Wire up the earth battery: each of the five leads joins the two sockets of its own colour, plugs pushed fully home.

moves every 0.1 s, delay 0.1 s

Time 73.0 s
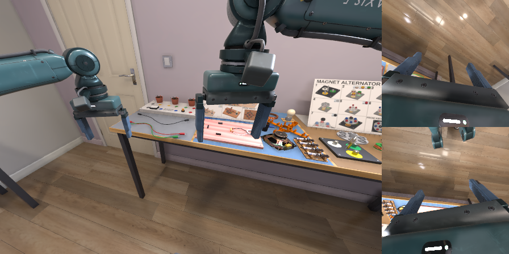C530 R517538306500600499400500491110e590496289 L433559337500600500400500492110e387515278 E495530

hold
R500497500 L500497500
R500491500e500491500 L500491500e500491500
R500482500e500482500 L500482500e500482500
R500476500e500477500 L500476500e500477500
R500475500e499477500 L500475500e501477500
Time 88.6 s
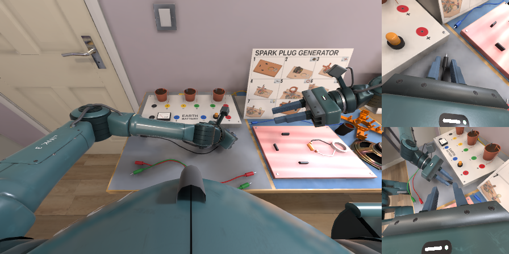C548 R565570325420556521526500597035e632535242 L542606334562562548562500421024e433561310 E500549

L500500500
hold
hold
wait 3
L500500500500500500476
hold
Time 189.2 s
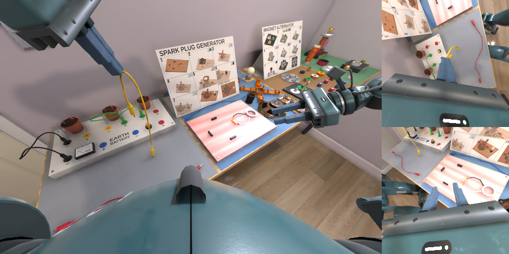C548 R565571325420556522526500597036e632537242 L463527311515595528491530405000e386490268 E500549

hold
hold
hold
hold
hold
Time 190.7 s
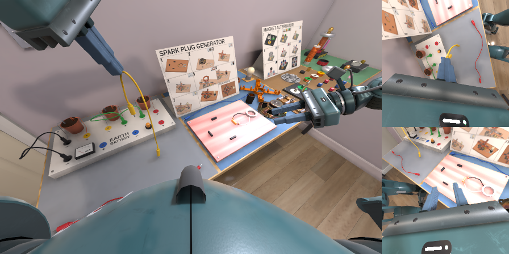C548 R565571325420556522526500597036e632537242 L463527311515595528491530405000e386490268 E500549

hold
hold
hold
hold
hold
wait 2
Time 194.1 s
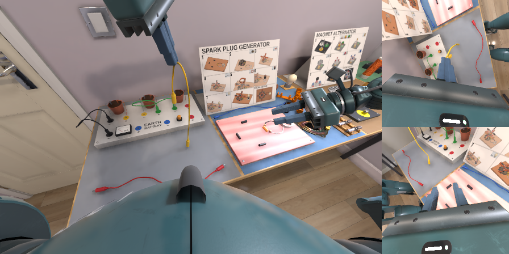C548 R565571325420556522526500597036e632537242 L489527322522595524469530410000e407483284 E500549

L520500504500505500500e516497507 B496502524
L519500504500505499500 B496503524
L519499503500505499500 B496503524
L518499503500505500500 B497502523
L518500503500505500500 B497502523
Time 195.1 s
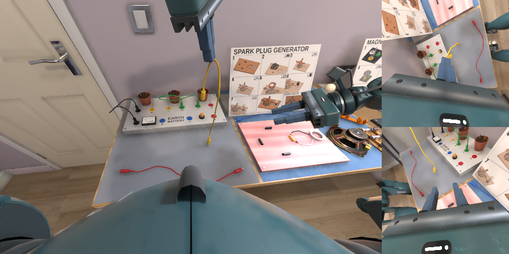C548 R565571325420556522526500597036e632537242 L509527325526595520453530417000e423483292 E500549

L514500501500503500500 B497502517
L512500501500503500500 B498501516
L511500500500503500500 B498501515
L511500500500502500500e509498500 B498501513
L509499500500502499500 B498501511
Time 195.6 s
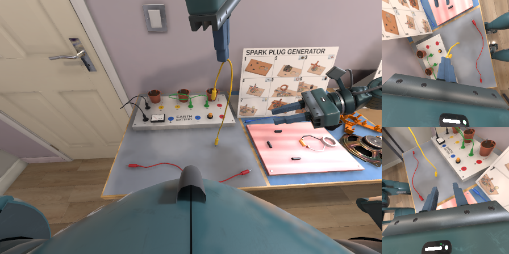C548 R565571325420556522526500597036e632537242 L517527325527595518448530420000e430484294 E500549

L508499500 B499501509
L506501500500502500500 B499501508
L505500500 B499501507
L504499500500501500500 B499501505
hold
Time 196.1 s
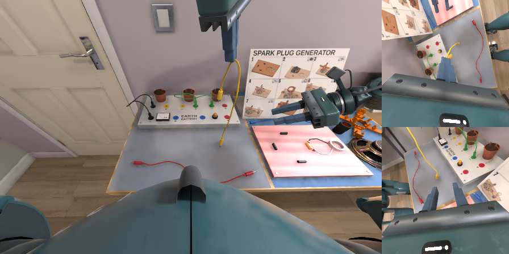C548 R565571325420556522526500597036e632537242 L521527325528595517446530422000e433484294 E500549

B500500501
hold
hold
hold
hold
hold
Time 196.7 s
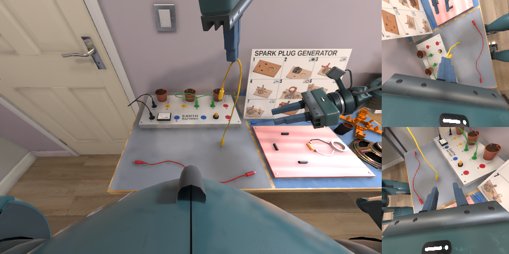C548 R565571325420556522526500597036e632537242 L521527325528595517445530422000e434484294 E500549

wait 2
L499504500499499500500
L498509499499498500500
L495518499498496500500
L492524499497494500500
L486530499496493501500
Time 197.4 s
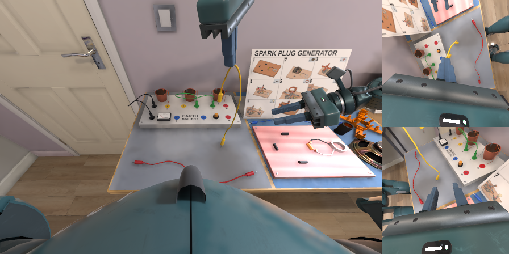C548 R565571325420556522526500597036e632537242 L520531325527595516448529420000e433485295 E500549

L480531499496493501500
L472531499496493501500
L466529499496493500500e472507498
L462528499496493500500
L459527499497493501500
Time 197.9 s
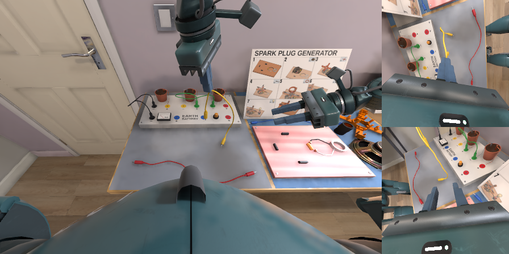C548 R565571325420556522526500597036e632537241 L508548325524596513459522412000e422489296 E500549

L458526499497493501500
L457526499496493501500
L458526499495493501500e468513490
L457526500495492501500e469513488
L458525500496491501500
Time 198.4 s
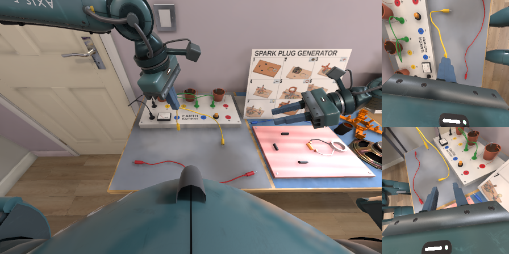C548 R565571325420556522526500597036e632537242 L485562324522597509471515406000e403496292 E500549

L458526499496491501500
L461527499495491501500
L466528499495491501500
L478530499496492501500e491511497
L490533500496493501500
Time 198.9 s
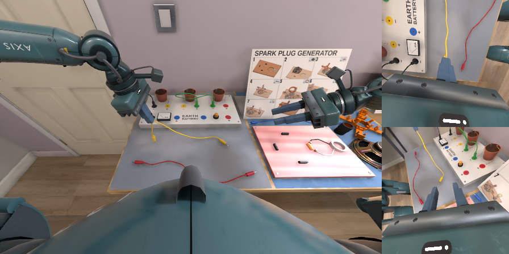C548 R565571325420556522526500597036e632537242 L465575324520598505486507401000e388505286 E500549

L503536500497494501500
L512537500497494501500
L516535500498495501500
L515531500499497500500
L512526500499499500500
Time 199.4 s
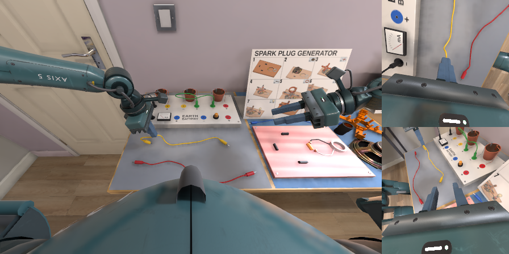C548 R565571325420556522526500597036e632537242 L465596324517598501499501400000e393511293 E500549

L508520500
L505513501e503511506
L503507500e499511503
L501503500
hold
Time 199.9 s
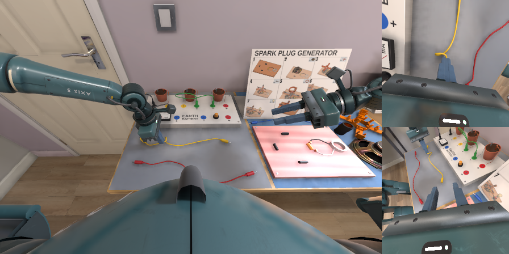C548 R565571325420556522526500597036e632537242 L469605324517599500500500400000e397517299 E500549

hold
L500501500
L500503500
L500505500
L500506500
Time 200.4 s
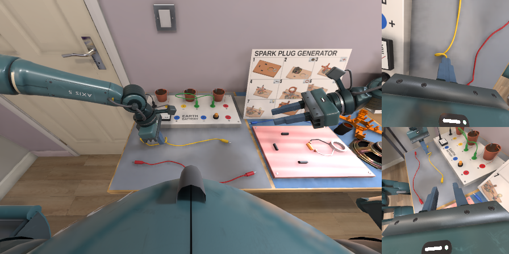C548 R565571325420556522526500597036e632537242 L469606324517598500500500400000e397518299 E500549

L500506500
L500506500
L500506500
L500500500
hold
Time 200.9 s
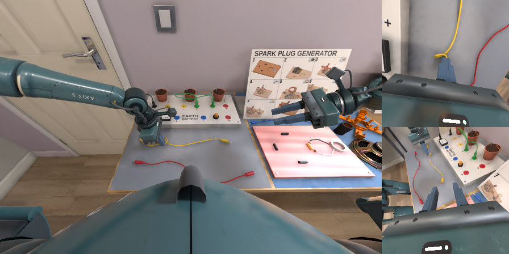C548 R565571325420556522526500597036e632537242 L469608324517598500499500400000e397519300 E500549

hold
hold
hold
hold
L500500500500500500536
hold
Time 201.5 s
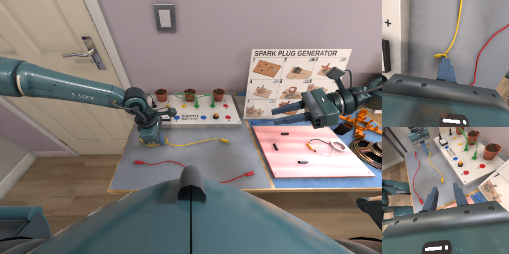C548 R565571325420556522526500597036e632537242 L469608324517598500499500400000e397519299 E500549

hold
hold
hold
hold
hold
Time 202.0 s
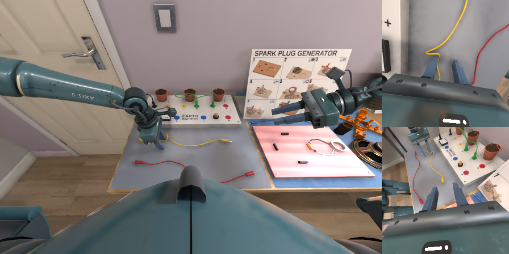C548 R565571325420556522526500597036e632537242 L469608324517598500499500400036e397519299 E500549

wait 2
L499496500500499500500
L499491500
L500485500
L501482500
L500484500
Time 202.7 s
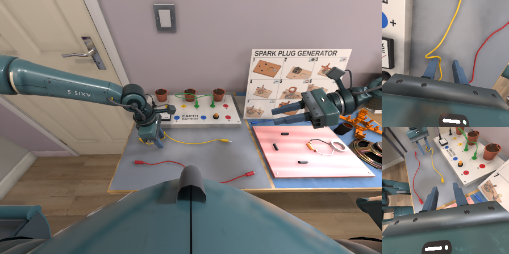C548 R565571325420556522526500597036e632537242 L469604324517598500501500400036e396517298 E500549

L500489499
hold
L500499500
hold
hold
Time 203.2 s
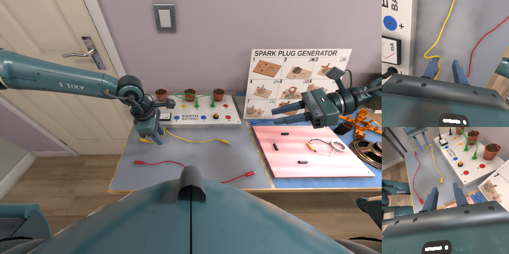C548 R565571325420556522526500597036e632537242 L469599324517598500500500400036e395515297 E500549

hold
R494501500 L498495500500499498500
R487502500 L496489501500499496500
R475504500500501500500 L491480501500498492500
R465506501500501499500 L486472501501496487500
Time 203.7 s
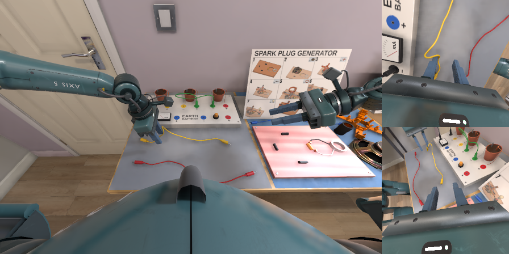C548 R562572325420556522526500597036e632537242 L468597324520598500501500400036e393515295 E500549

R455507501499501499500 L479466501502494483500
R449507501 L473464501502493480500
R448508501500502499500 L468467501502493478500
R447509502 L463471502503493478500
R447509502500502499500 L458478503504493478500
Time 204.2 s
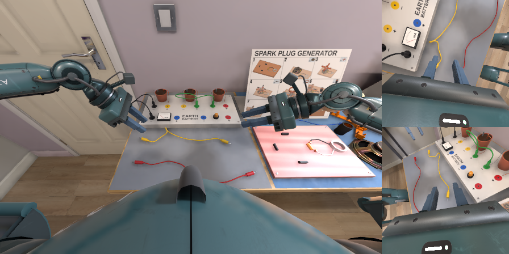C548 R538576326421557523528500596036e629546255 L456580324550586507512500401036e372523271 E500549

R447510501e480517540 L456484503504493478500
R448510501500502499500e477515540 L460490502504494481500
R448510502 L466493501504495484500
R448510502500502499500 L476496501503496489500
R449511502 L485499501501498494500
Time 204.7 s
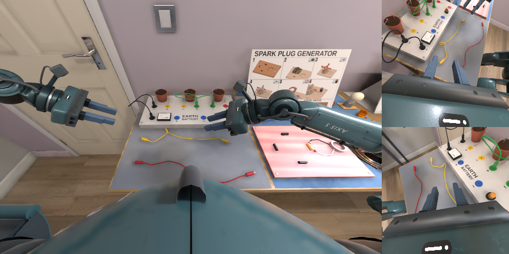C548 R509581327423558525530500595036e617556277 L435572325577561519524500403036e363535245 E500549

R449512501499502500500 L493500501501499497500
R449512501499502499500
R448513502500502499500e453517528
R448514502500502499500e453516523
R449515502500502499500e451516518
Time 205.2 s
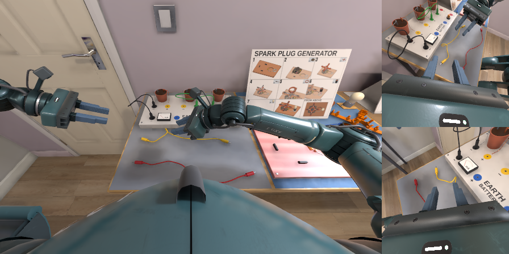C548 R481588327424560526533500594036e594567295 L431571326580556522527500404036e363536242 E500549

R451517501500502499500e451515513
R455519501
R459520501500501500500
R468518501500502500500
R478516501
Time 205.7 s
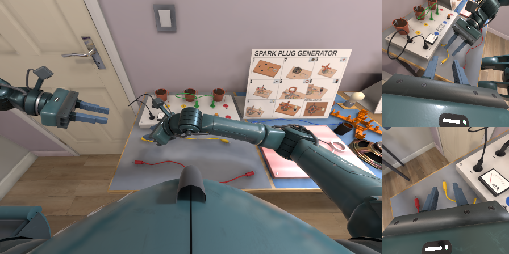C548 R455597328426561528536500593036e569575302 L431571326580556522527500404036e363536242 E500549

R489511501
R496506501
hold
hold
hold
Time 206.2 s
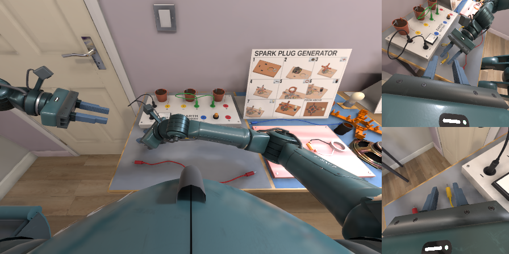C548 R448602328426561529537500593036e562578301 L431571326580556522527500404036e363536242 E500549

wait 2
R501501500500500499488
R501503501500499499500
R502504501500498500500
R502505502
R502505501500499500500
R501505500
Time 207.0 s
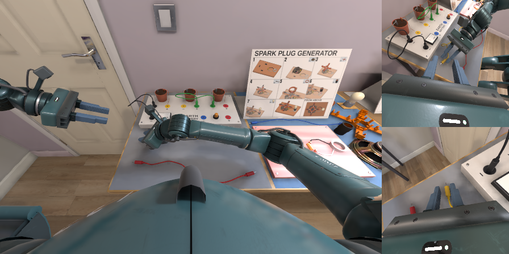C548 R449603329426561528535500594024e563578301 L431571326580556522527500404036e363536242 E500549

R501505500500499500500
R500506500
R500506501
R500506500
R500505500
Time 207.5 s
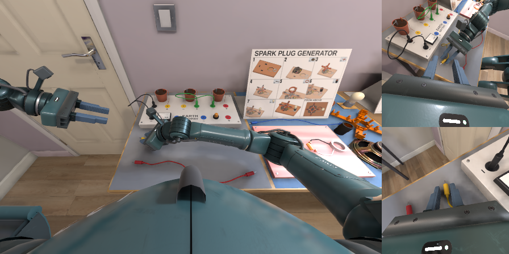C548 R449606329426561527534500594024e564578300 L431571326580556522527500404036e363536242 E500549

R500505500
R500500500
hold
hold
hold
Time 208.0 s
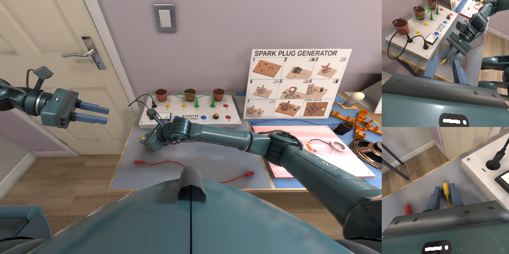C548 R449607329426561527534500594024e564579300 L431571326580556522527500404036e363536242 E500549

hold
hold
R500500500500500500476
hold
hold
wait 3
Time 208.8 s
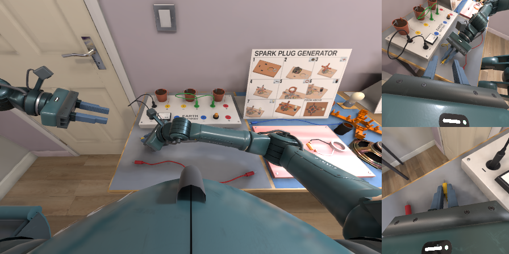C548 R449607329426561527534500594010e564579300 L431571326580556522527500404036e363536242 E500549

hold
R500499501
R500497501
R501492501501498498500
R502488503504495496500
R503484506508490493500
R504480510511486491500
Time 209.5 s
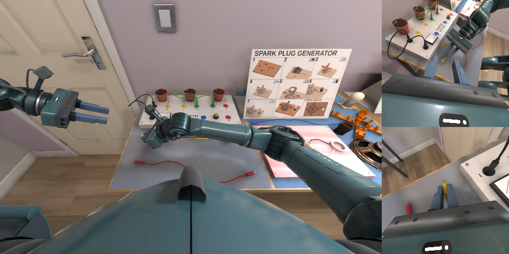C548 R450603330427563526529494596010e564576302 L431571326580556522527500404036e363536242 E500549

R506478513514483488500
R507478515516480486500
R507478517516479486500
R508480519516479486500
R509481520517479486500
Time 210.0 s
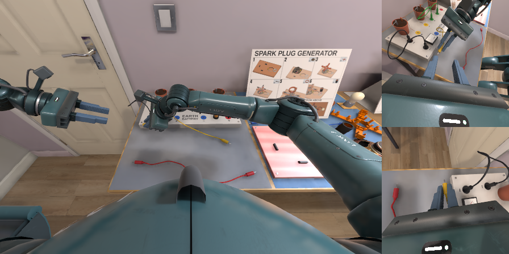C548 R453592338435573520490465593010e563557310 L431571326580556522527500404036e363536242 E500549

R509483520518479485500
R509486521518479485500
R509487523517479486500
R509489523517479486500
R510491522517480486500
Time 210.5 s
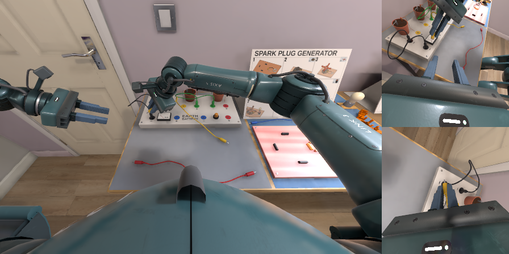C548 R458583350448582522446448566010e559542313 L431571326580556522527500404036e363536242 E500549

R509493522517480485500
R509494522517479485500
R509497522517479486500
R509499521518479486500
R509502520518479485500
